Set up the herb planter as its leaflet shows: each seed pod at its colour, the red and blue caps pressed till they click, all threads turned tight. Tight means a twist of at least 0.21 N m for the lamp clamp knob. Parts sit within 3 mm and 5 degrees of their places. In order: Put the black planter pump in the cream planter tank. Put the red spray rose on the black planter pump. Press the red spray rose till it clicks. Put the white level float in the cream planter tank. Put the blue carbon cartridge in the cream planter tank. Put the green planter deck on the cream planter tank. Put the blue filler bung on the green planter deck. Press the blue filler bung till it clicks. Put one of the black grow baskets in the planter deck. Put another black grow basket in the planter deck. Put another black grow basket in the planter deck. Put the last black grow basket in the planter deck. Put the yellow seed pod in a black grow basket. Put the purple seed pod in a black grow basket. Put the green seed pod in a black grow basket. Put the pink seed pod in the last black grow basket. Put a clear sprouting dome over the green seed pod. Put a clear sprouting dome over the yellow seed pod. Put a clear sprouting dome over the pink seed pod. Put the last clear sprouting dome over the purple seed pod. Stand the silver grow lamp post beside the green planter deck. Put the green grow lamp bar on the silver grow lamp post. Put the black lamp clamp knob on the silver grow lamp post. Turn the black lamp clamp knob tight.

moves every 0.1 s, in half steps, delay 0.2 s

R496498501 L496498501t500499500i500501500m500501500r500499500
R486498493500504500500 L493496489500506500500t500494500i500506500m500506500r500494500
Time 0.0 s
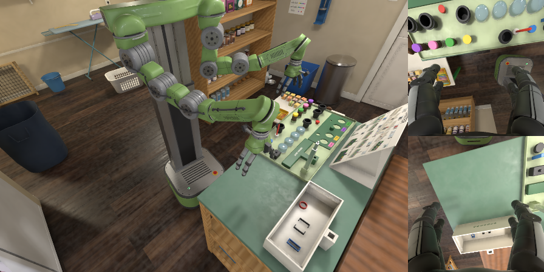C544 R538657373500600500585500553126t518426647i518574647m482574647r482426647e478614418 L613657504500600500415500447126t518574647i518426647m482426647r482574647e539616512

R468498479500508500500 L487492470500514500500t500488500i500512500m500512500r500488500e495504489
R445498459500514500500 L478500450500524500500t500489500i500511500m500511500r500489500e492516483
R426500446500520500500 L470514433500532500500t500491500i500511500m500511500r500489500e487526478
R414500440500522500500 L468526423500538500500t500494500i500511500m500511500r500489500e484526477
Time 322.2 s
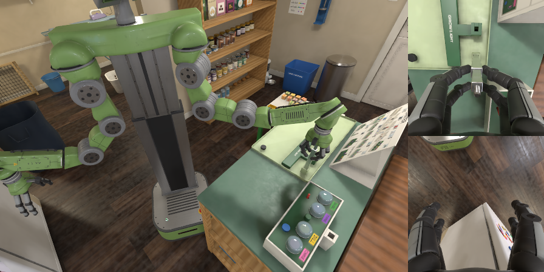C544 R297687362500600500512500401126t518426647i518574647m482574647r482426647e360652396 L606674392505600505567500425012t519514646i518486646m482494642r482505642e532628414

Li500544469m500534476r500468476
hold
L499494502
L499474502
L498452500
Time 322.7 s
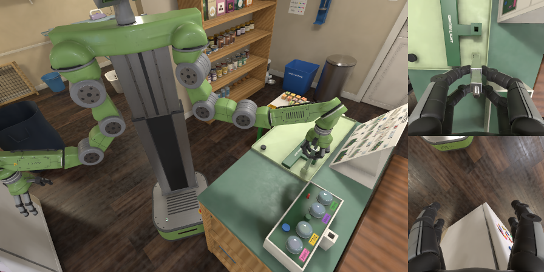C544 R297687362500600500512500401126t518426647i518574647m482574647r482426647e360652396 L606674392505600505567500425011t519513645i518486645m482495642r482504641e532628414

L497430497500508500500
L495418489500520500500
L493424471500530500500
L491438455500536500500
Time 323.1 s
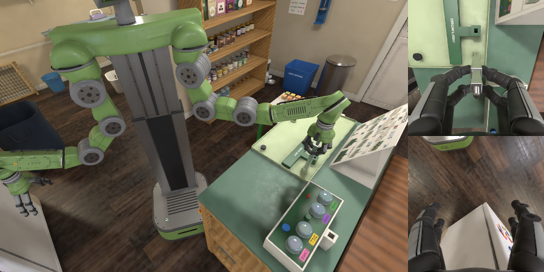C544 R297687362500600500512500401126t518426647i518574647m482574647r482426647e360652396 L606663392506600504563500423011t519513645i518486645m482495642r482504641e533620413

L489450443500538500500
L487458437500538500500
L486464433500538500500
L488466433500538500500
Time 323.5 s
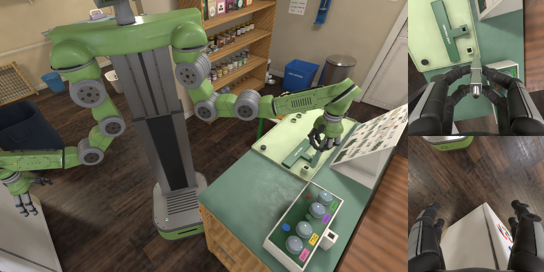C544 R297687362500600500512500401126t518426647i518574647m482574647r482426647e360652396 L604650381507600503541500409011t519513645i518486645m482495642r482504641e533611408

L486468433500536500500
L486470431498538500500
L486474431498538500500
L488474431500538500500
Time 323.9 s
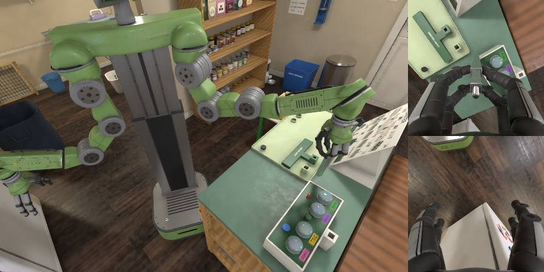C544 R297687362500600500512500401126t518426647i518574647m482574647r482426647e360652396 L602643366507600501513501401011t519513645i518486645m482495642r482504641e534604400

L487478429498538500500
L487480429498536499500e505488462
L485484428498538499500
L485486428498538499500
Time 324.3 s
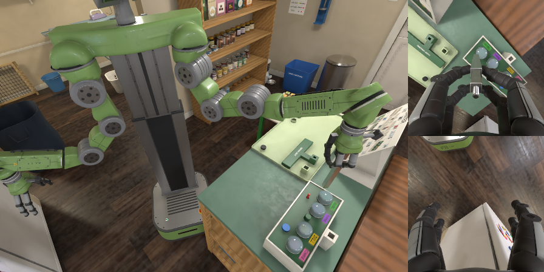C544 R297687362500600500512500401126t518426647i518574647m482574647r482426647e360652396 L599639350506600499484500401011t519513645i518486645m482495642r482504641e536599392

L487490427498538499500
L487492427498538499500
L487498427498538499500e506488455
L485506429498536499500e506494455
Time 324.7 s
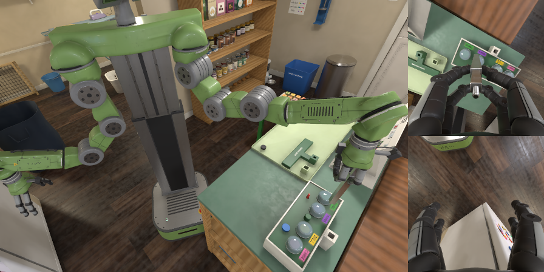C544 R297687362500600500512500401126t518426647i518574647m482574647r482426647e360652396 L596637331506600497453500412011t519513645i518486645m482495642r482504641e537594383

L490522439498536499500e503498462
L490534451498534499500e501504471
L494540473498524499500e500514484
L498536492498512499500e499524494
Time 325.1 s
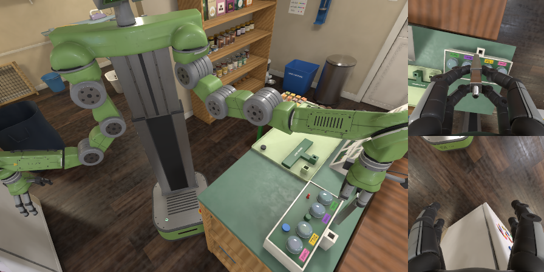C544 R297687362500600500512500401126t518426647i518574647m482574647r482426647e360652396 L594641317504600496431500427011t519513645i518486645m482495642r482504641e538592374

L500522502e500520500
L501506504e500506500
Re500498500 Le502502500
hold
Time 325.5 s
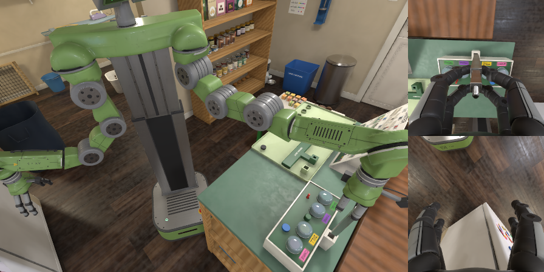C544 R297687362500600500512500401126t518426647i518574647m482574647r482426647e360652396 L593646316505600495427500431011t519513645i518486645m482495642r482504641e537595374

hold
hold
hold
L497508505
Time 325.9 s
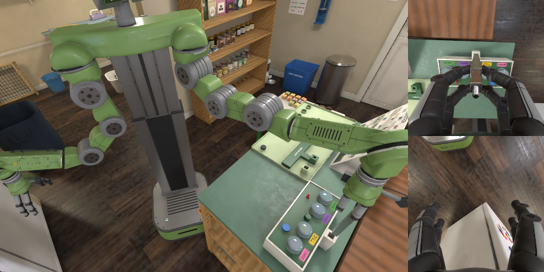C544 R297687362500600500512500401126t518426647i518574647m482574647r482426647e360652396 L594647316505600495428500431011t519513645i518486645m482495642r482504641e537596374

L497516507
L499512506
hold
L499498502
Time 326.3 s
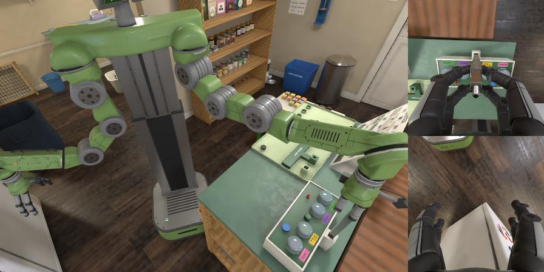C544 R297687362500600500512500401126t518426647i518574647m482574647r482426647e360652396 L594649316505600495428500431011t519513645i518486645m482495642r482504641e537598375

hold
hold
L497514503
L497530503
L499532502
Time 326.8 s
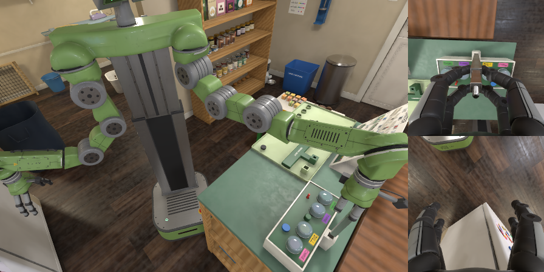C544 R297687362500600500512500401126t518426647i518574647m482574647r482426647e360652396 L593650316505600494428500431011t519513645i518486645m482495642r482504641e537599375

L500522502
L499514502
hold
hold
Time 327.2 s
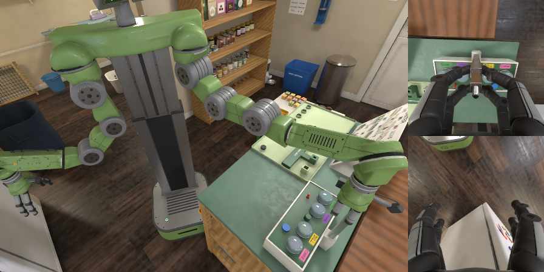C544 R297687362500600500512500401126t518426647i518574647m482574647r482426647e360652396 L593656316505600495428500431011t519513645i518486645m482495642r482504641e537602375

hold
L499512502
L499528502
L499534502
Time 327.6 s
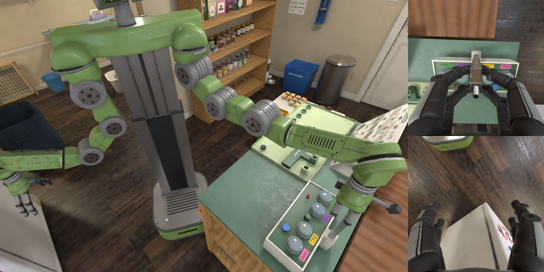C544 R297687362500600500512500401126t518426647i518574647m482574647r482426647e360652396 L593657316505600494428500431011t519513645i518486645m482495642r482504641e537603375

L499528502
L499522502
L499516502
L499506502
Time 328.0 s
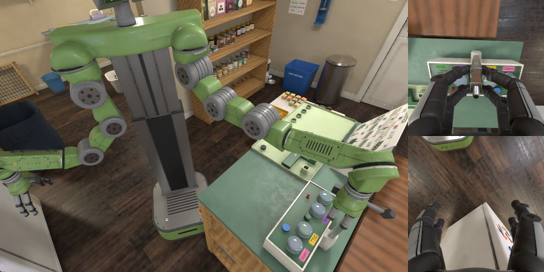C544 R297687362500600500512500401126t518426647i518574647m482574647r482426647e360652396 L593664316505600495428500431011t519513645i518486645m482495642r482504641e537606375

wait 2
L499498502t500476487i500536478m500527483r500474483
Lt500491497i500514495m500510496r500490496
Lt500501500i500500501m500500501r500500501
Lt500501500i500499500m500499500r500501500
Lt500501499i500499499m500499499r500501499
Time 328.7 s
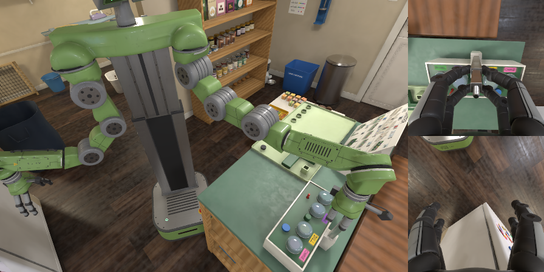C544 R297687362500600500512500401126t518426647i518574647m482574647r482426647e360652396 L593665316505600495428500431012t519514646i518486646m482494643r482505642e537607375

Lt500501499i500498499m500499499r500501499
Lt500505500i500494500m500493501r500507501
Lt500509500i500491500m500488502r500513502
Lt500507501i500493501m500487503r500514503
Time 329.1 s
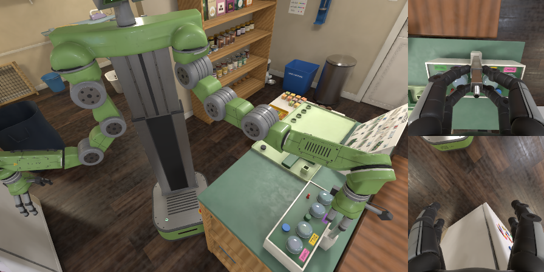C544 R297687362500600500512500401126t518426647i518574647m482574647r482426647e360652396 L593665316505600495428500431020t519518645i518482646m482490643r482508643e537607375

Lt500503501m500490502r500511503
hold
Lm500497501r500504501
hold
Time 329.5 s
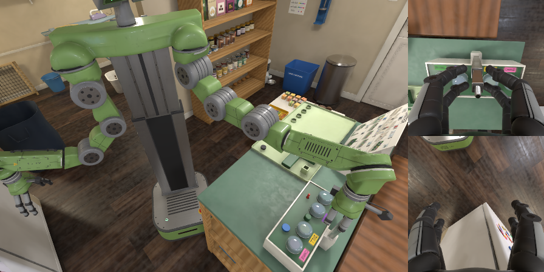C544 R297687362500600500512500401126t518426647i518574647m482574647r482426647e360652396 L593665316505600494428500431033t519524646i518475647m482478646r482522646e537607375

hold
Lm500499500
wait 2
L499476502t500506500i500495500m500494500r500506500
L499450502t500507500i500493500m500493500r500507500
L499424502
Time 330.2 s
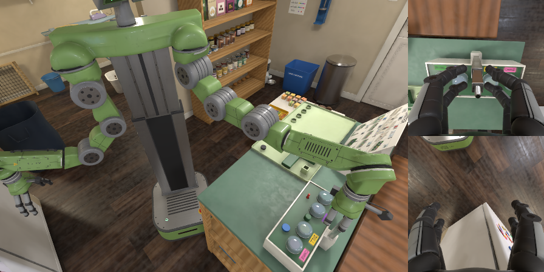C544 R297687362500600500512500401126t518426647i518574647m482574647r482426647e360652396 L593664316505600494428500431035t519526647i518475647m482474647r482525646e537606375

L499410504
L501414512502488501500
L504432524502476501500
L508462535500468502500
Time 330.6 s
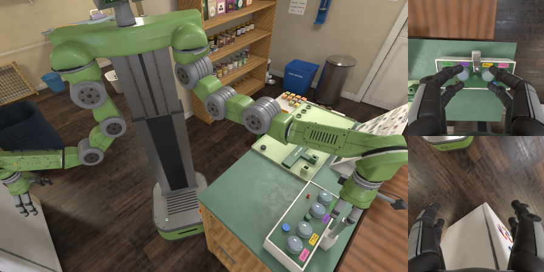C544 R297687362500600500512500401126t518426647i518574647m482574647r482426647e360652396 L594645318505600495432500427046t519531646i518469647m482469647r482531646e537597375

L513490544500464502500
L513508548502462501500
L511516549502462501500
L511518547502464501500
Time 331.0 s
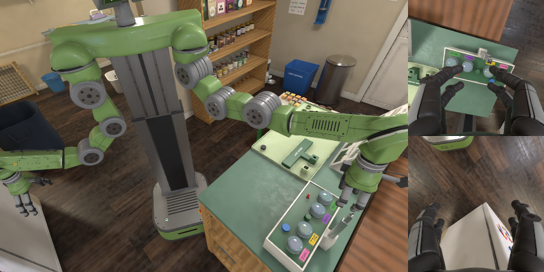C544 R297687362500600500512500401126t518426647i518574647m482574647r482426647e360652396 L596642325505600496451500413047t519531646i518469647m482469647r482531646e538598379

L511520545500464502500
L511520545500464502500
L511520545501462504500
L513520544500462502500
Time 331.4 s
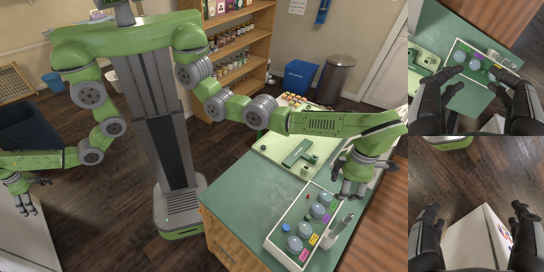C544 R297687362500600500512500401126t518426647i518574647m482574647r482426647e360652396 L599648336505600499480499402047t519531646i518469647m482469647r482531646e538604384

L513522544500464502500
L511522547500464502500
L511520545500462502500
L511520545500462502500
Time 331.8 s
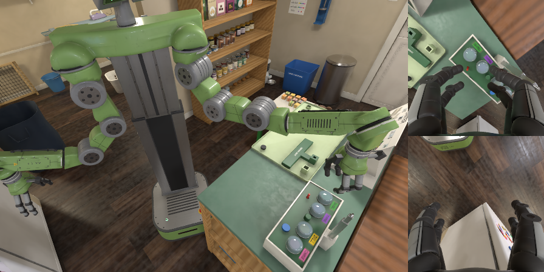C544 R297687362500600500512500401126t518426647i518574647m482574647r482426647e360652396 L602653346503600500509499400047t519531646i518469647m482469647r482531646e539609389

L511520545500464502500
L511520545500464502500
L513520544500464502500
L513522544500464502500
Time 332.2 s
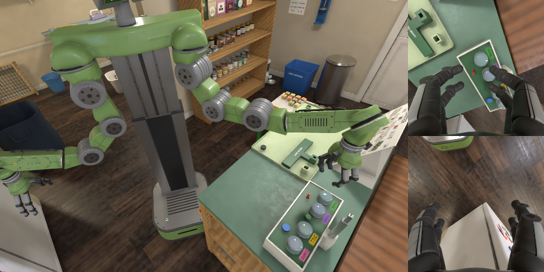C544 R297687362500600500512500401126t518426647i518574647m482574647r482426647e360652396 L604657355502600500536500407047t519531646i518469647m482469647r482531646e540614394

L513520544500462502500
L511520545499462502500
L511520545498464500500
L511520545500464500500
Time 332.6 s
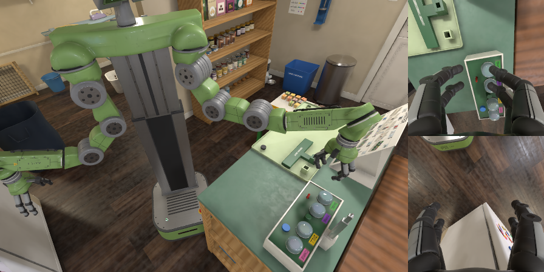C544 R297687362500600500512500401126t518426647i518574647m482574647r482426647e360652396 L607662365500600500561500421047t519531646i518469647m482469647r482531646e541619399

L511522547500464502500
L511522545499464502500
L511520545498462500500
L511520545500462500500
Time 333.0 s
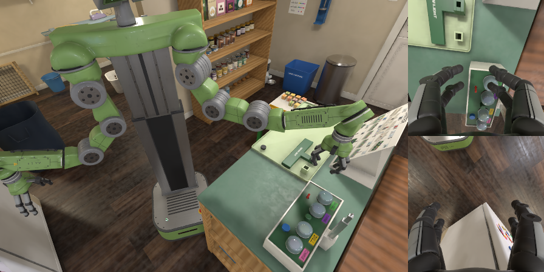C544 R297687362500600500512500401126t518426647i518574647m482574647r482426647e360652396 L609666373499600499578500438047t519531646i518469647m482469647r482531646e542623404

L511520545500464500500
L513520544498464500500
L511520545498464500500
L511520545498464500500
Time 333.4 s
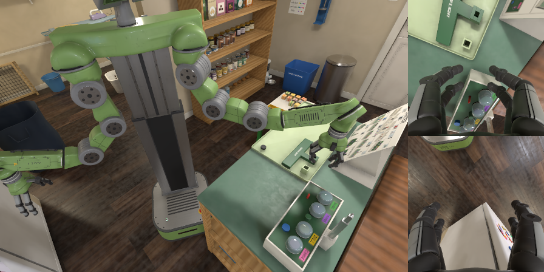C544 R297687362500600500512500401126t518426647i518574647m482574647r482426647e360652396 L612672384499600498594500466047t519531646i518469647m482469647r482531646e542628409

L511520545498462500500
L511520545498462500500
L511520545500464500500
L511520545500464498500
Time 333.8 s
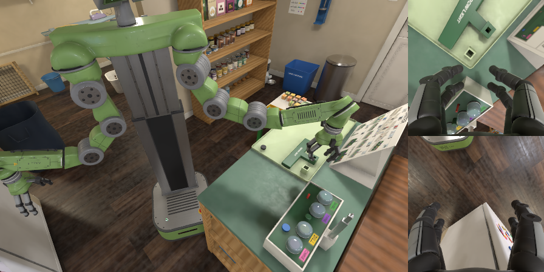C544 R297687363500600500512500401126t518426647i518574647m482574647r482426647e360652396 L615676393499600496600500493047t519531646i518469647m482469647r482531646e543632414

L511520545498462499500
L511522545498462500500
L511522545498464500500
L513522544500464498500
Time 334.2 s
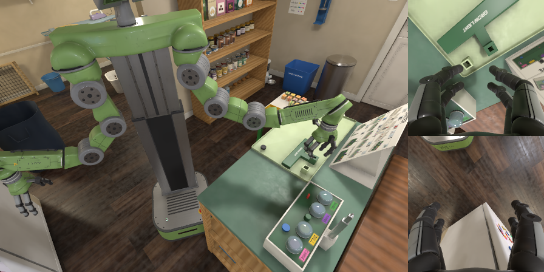C544 R297687362500600500512500401126t518426647i518574647m482574647r482426647e360652396 L618682402501600495598500522047t519531646i518469647m482469647r482531646e543635419

L510526541500464498500
L509530539498462499500
L508532535498462499500
L505534532500464498500
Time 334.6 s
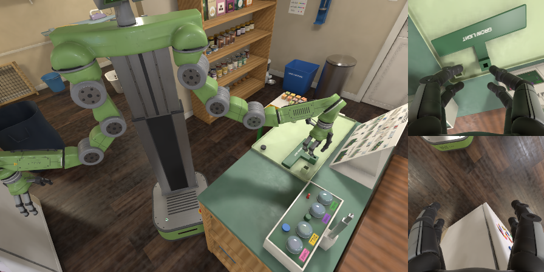C544 R297687362500600500512500401126t518426647i518574647m482574647r482426647e360652396 L620688411503600495588500548047t519531646i518469647m482469647r482531646e543638423

L504538524500468498500
L502538516500476498500
L501532506500486498500
L499518502
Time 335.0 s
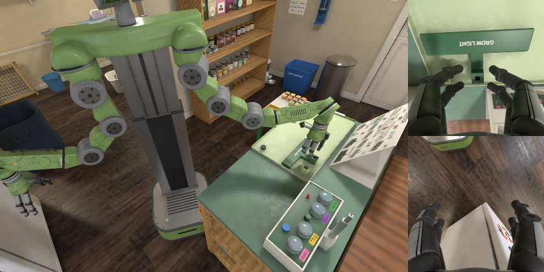C544 R297687363500600500512500401126t518426647i518574647m482574647r482426647e360652396 L621696415504600495576500565047t519531646i518469647m482469647r482531646e542640425

L498506500
hold
L498498500
hold
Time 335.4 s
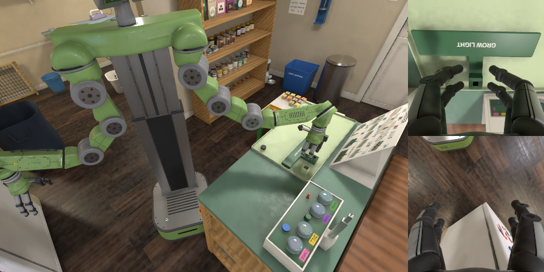C544 R297687363500600500512500401126t518426647i518574647m482574647r482426647e360652396 L621698415505600495575500566047t519531646i518469647m482469647r482531646e542641425

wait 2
L499506502
L497514503
L497520503
L499524502
L499526502
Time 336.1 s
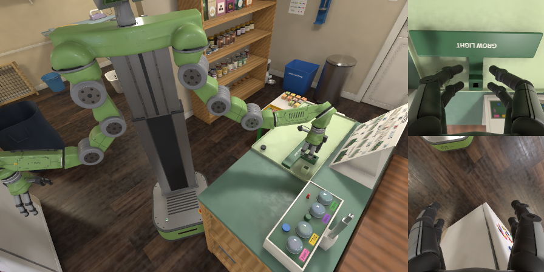C544 R297687363500600500512500401126t518426647i518574647m482574647r482426647e360652396 L621700416505600495575500566047t519531646i518468647m482469647r482531646e542642426

L498528500
L498524500
L498518500
L500508502
